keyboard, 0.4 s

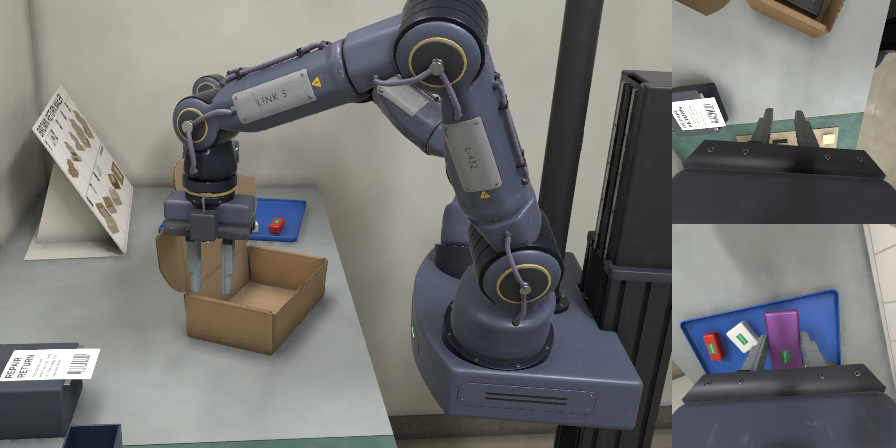R -251 553 1588, -2 99 -10, -99 0 17, 45. L -149 452 944, 0 100 0, 100 0 -8, 31. Base. Camera 632, 1 36 93, 100 -4 0

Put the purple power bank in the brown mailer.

R> d71 r16 s77 e21 x10 L> x1
